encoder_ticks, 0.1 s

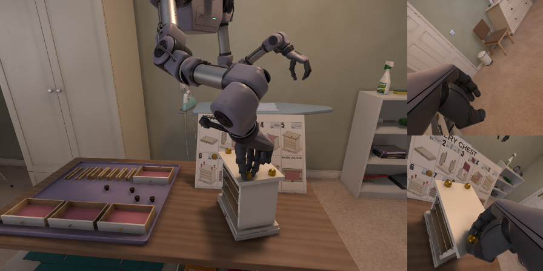R joints 25 35 54 67 -92 -101, 453 -477 1029, 0 -1 -100, 16 99 -1, 11, tips 15 31 124, 21 59 125, 5 57 125, -12 43 55, -28 40 51. L joints -3 8 129 6 -83 0, 447 299 1191, 11 6 -99, -99 8 -10, 25, tips 15 -27 124, 22 -67 125, 5 -66 125, -13 -67 122, -32 -68 110. Torso joints 734. Base. Camera 620 -990 1329, -47 81 -35, 87 50 -2
2336,2442,2666,2810,1000,896,11,15,31,124,21,59,125,5,57,125,-12,43,55,-28,40,51,2015,2142,3517,2112,1103,2043,25,15,-27,124,22,-67,125,5,-66,125,-13,-67,122,-32,-68,110,734,0,0,2048

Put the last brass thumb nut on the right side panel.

2166,2494,2871,2879,1226,1236,0,16,47,119,20,49,122,5,50,122,-12,43,55,-28,41,51,2015,2142,3517,2111,1102,2042,25,15,-27,124,22,-67,126,5,-66,125,-13,-67,122,-32,-68,110,734,0,0,2048
